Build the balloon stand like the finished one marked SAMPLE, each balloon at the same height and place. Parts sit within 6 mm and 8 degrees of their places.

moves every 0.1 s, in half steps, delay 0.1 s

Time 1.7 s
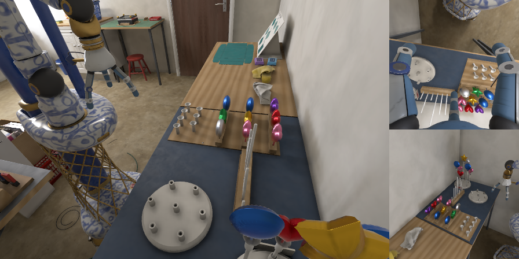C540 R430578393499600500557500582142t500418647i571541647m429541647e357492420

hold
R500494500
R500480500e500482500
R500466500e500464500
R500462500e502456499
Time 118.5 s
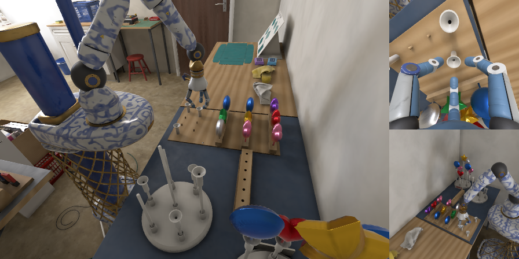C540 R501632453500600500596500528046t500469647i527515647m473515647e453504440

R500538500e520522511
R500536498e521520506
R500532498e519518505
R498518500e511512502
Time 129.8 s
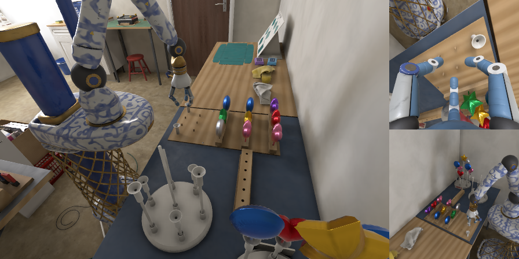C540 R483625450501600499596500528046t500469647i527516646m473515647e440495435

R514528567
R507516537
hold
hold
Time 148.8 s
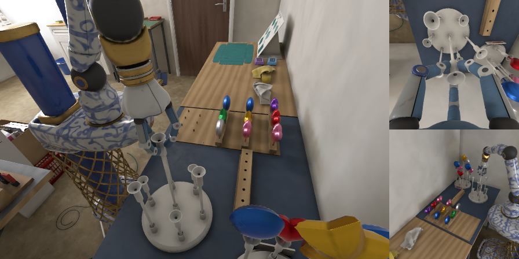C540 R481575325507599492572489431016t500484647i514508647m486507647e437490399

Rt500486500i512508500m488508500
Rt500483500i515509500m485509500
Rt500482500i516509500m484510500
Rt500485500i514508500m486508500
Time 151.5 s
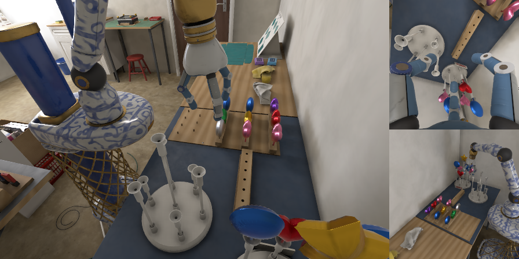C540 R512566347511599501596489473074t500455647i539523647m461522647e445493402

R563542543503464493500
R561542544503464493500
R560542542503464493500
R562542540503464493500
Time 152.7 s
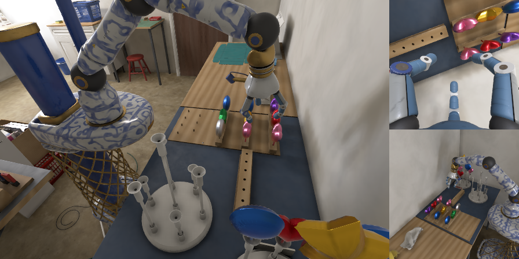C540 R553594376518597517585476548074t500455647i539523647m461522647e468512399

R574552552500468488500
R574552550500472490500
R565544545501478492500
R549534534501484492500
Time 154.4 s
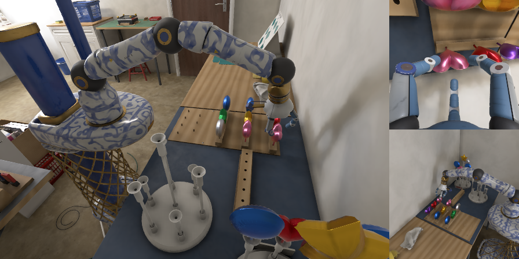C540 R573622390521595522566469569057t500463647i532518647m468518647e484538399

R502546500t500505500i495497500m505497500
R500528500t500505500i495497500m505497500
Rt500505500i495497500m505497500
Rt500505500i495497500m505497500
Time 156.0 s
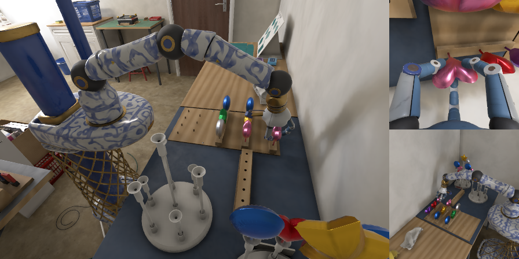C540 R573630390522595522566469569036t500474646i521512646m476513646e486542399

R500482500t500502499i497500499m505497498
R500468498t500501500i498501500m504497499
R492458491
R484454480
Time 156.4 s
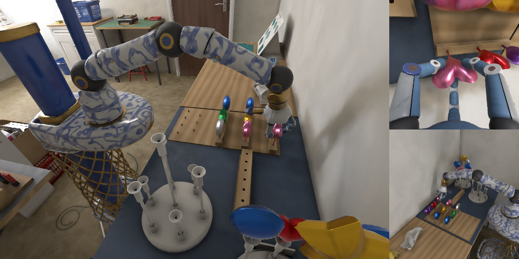C540 R573625390522595522566469569037t500473646i521512646m476514646e485540399

R471446461
R457440443i498500499
R447436430
R444438427
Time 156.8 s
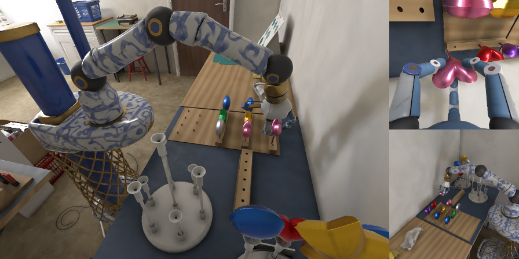C540 R566614381522595522566469569037t500473646i521513646m476514647e481531396

R444442425i499501500
R443446423500502500500e465460478
R441450421
R441454419
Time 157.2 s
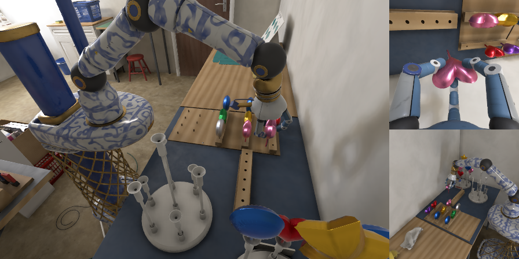C540 R554602365523595522566468568037t500473646i522513646m476514647e473520390

R440460415498500502500
R440464413498502500500
R438464416
R438462416
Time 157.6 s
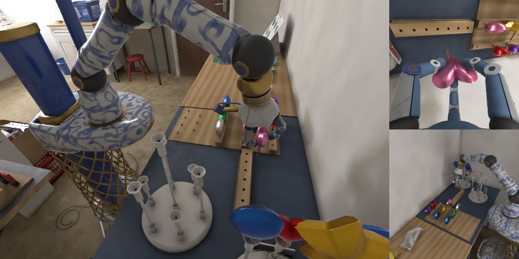C540 R542593347523595521567469567037t500473646i522513646m476514647e465514383

R438460418
R439458420500502500500
R437456420
R435458420498502500500
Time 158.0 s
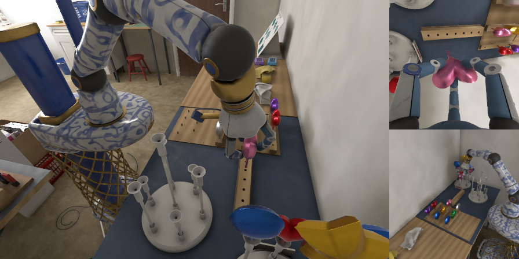C540 R529585330524595521567468567037t500473646i522513646m476514647e459512376

R435462420
R433466421
R427474422500502500500e479510461
R422484427
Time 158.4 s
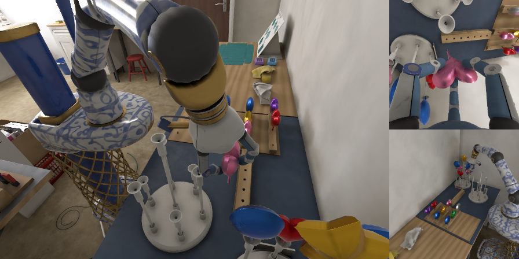C540 R515577313524595520568469567037t500473646i522513646m476514647e453512367

R416500438
R412518451
R412542475
R419558501498502500500
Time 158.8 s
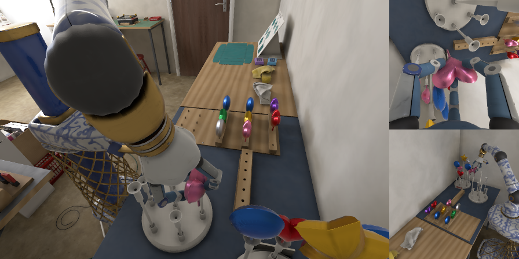C540 R499577301524595520568468566037t500473646i522513646m476514647e447512361

R436558518
R453548521
R476528514
R491510506
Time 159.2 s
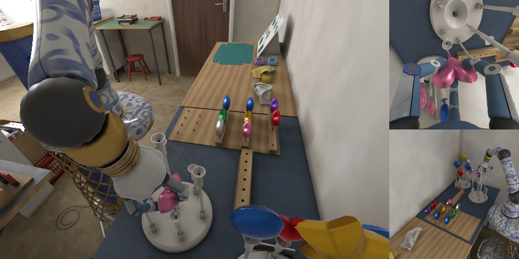C540 R484590303525595519569469566037t500473646i522513646m476514647e441506364

hold
hold
R499512504498496498500t500501500i499500500m504498499
R497524507495494497500
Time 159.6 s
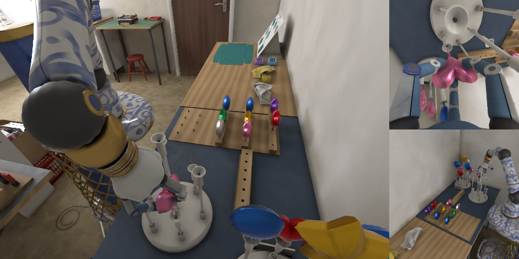C540 R484590304525595519569469566037t500473646i522513646m476514647e441506365

R499524504t500500499i500501500m503499499
R500518502
R500516502t499500500
R500518500m502498499
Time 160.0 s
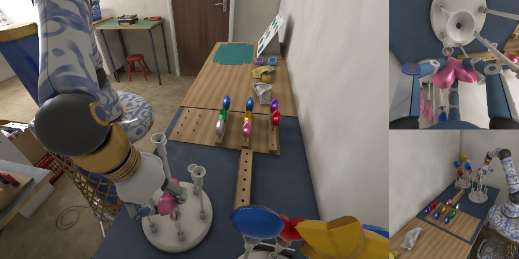C540 R484595305525595518567469568038t500473646i523513646m476514647e441506365

R502520498
R502520498
R500512498
hold
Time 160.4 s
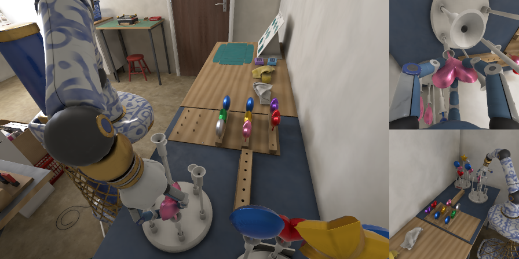C540 R484599304525595518567469568039t500472646i523513646m475514647e441507364

R500500500
hold
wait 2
R500500502498498498500
hold
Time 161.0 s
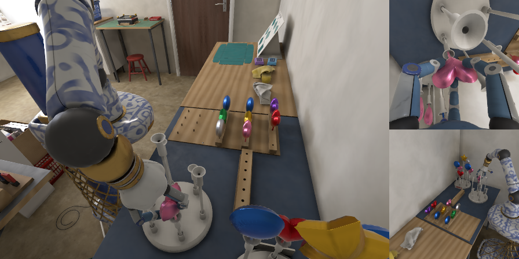C540 R484600304525595518567469568039t500472646i523513646m475514647e441507363

hold
hold
hold
R498498500
R498498498502500498500
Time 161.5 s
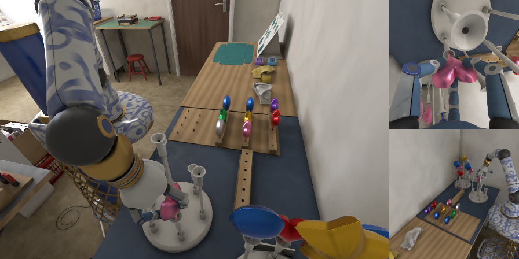C540 R484600305526595517566470569039t500472646i523513646m475514647e441507364

hold
hold
hold
R498500500499500496500
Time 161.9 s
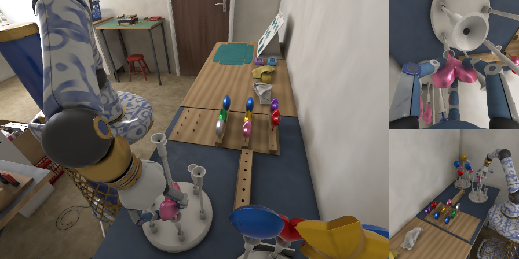C540 R484599304527595518565468569039t500472646i523513646m475514647e441507363

R496500501501500494500
hold
hold
R500500500
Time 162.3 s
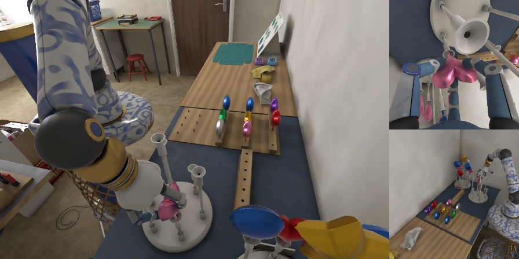C540 R483599304529594518565466569039t500472646i523513646m475514647e440506363

hold
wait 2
Rm501499500
Ri499500500m501500500
Rt500499500i501501500m499500500
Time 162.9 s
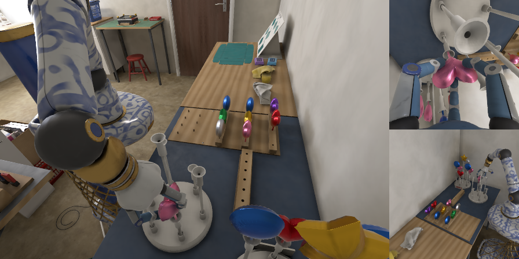C540 R483599304529594518565466569039t500472646i523513646m475514647e440506363

Rt500498500i502501500m499501500
Rt500497500i503502500m498501500
Rt500496500i503502500m497502500
Rt500492500i508505500m493504499
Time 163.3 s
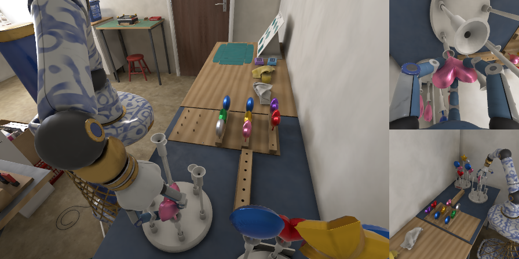C540 R483599304529594518565466569042t500471646i524514646m474515647e440506363

Rt500493500i508504500
hold
hold
Ri501501500
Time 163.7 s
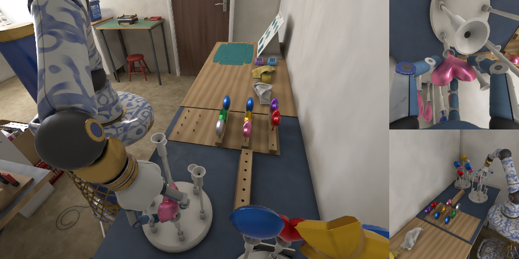C540 R483599304529594518565466569058t500463647i532518647m467519646e440506363

hold
hold
hold
hold
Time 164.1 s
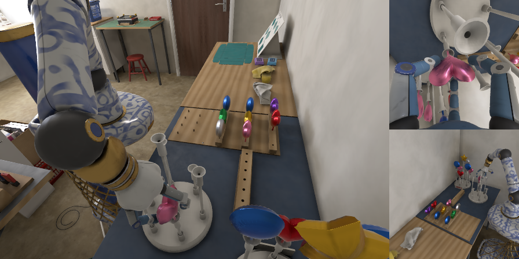C540 R483599304529594518565466569060t500462647i533519647m467519646e440506363

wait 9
R499502496502498502500t500505500i496497500m504498500
R499506492505494503500
R499506492505494503500t500505500i496498500
R497502496t500505500i496498500m504498500
Rt500505500i496498500m504498500
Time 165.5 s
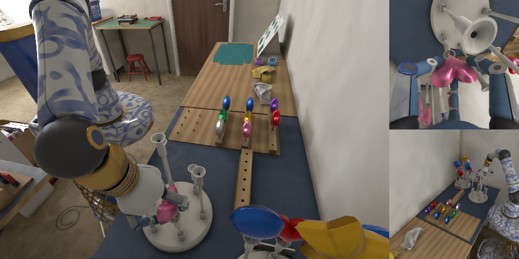C540 R483600304527594521563466570052t500467646i530517647m470518646e441509361

Rt500505500i496498500
Rt500505500i496498500m503498500
Rt500505500i496498500m503498500
Rt500499500i496498500m499500500
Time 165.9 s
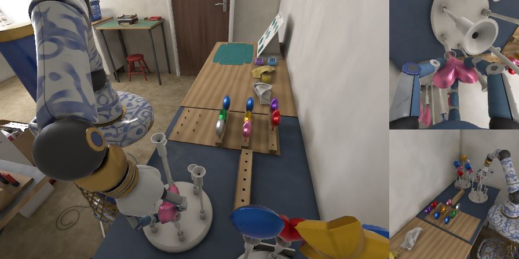C540 R483600303527594522563466570042t500473647i525514647m473516646e441509360

Ri496497500
Rt500503499i498499499m502498499
Rt500507498i495497497m508496498
Rt500510497i491495496m512494497
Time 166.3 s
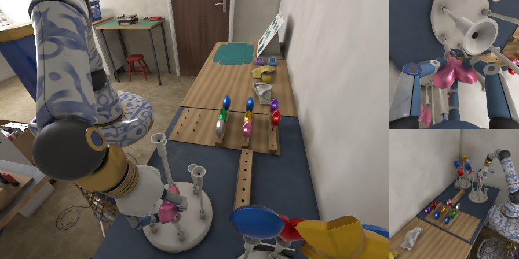C540 R483600303527594522563466570040t500472647i522512647m472516646e441509361

Rt500507498i493496497m509494497
Ri494498498
Rm509493496
hold
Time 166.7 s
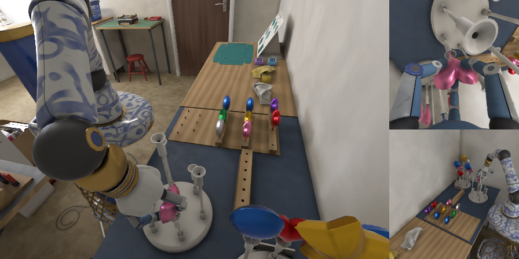C540 R483600303527594522563466570034t500477646i520510645m474516646e441509361

Rm509493497
hold
R500500500498500500500t500504499i495500499m507494498
R502500502496500503500t500503499i497502500m505496498
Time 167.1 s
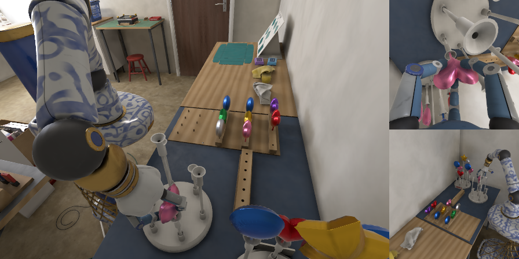C540 R483600303527594522563466570034t500477646i520510645m475515646e441509361

R505498505492500503500t500502499i498502500m504496498
R507498507491500506500t500501499i500502500m503497498
R505498505491500506500m503497499
R502500502t500501500i501501500m502498499
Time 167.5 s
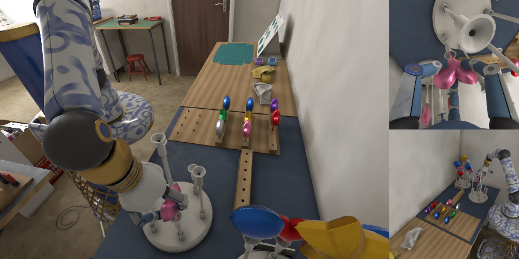C540 R483600304525595518564470571035t500477646i520512646m474515646e441507363

Rt500500501
hold
Rm502499500
hold
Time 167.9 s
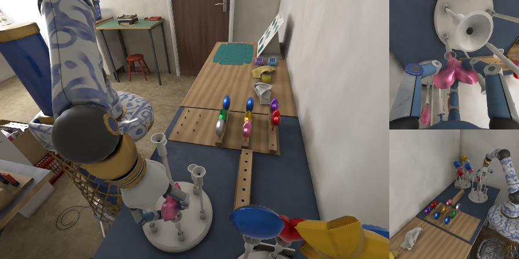C540 R484600304523596515564473572036t500476647i521512646m474515646e442507364

Ri501500500
R498498500500500502500
R498498502499500504500e509500506
Re509500506
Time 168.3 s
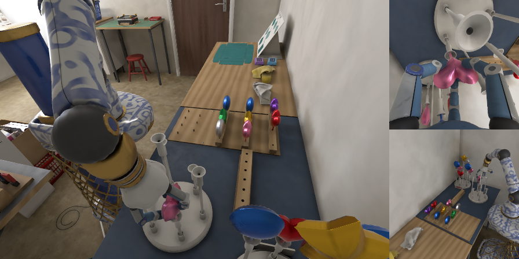C540 R484600304523596515564473572037t500476647i522512646m474516647e442507364

hold
Rm501499499
hold
hold
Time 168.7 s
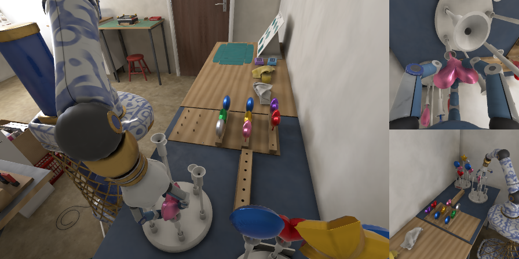C540 R483600304522597515565475572037t500476647i522512646m474516647e443507365

hold
hold
Rm501499500
Rt500501500m501500500
Rt500499500i501501500m499500500
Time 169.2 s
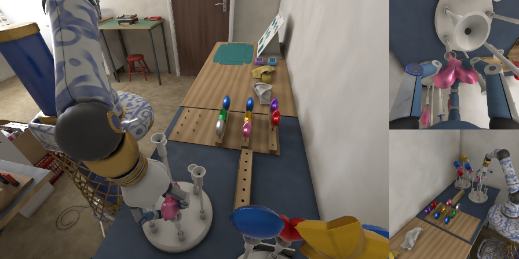C540 R483600304522597515565475572038t500476647i522512646m473516646e443507365

Rt500498500i502501500m498501500
Rt500497500i503502500m497501500
Rt500496500i503502500
Rt500489500i508505501m493504500
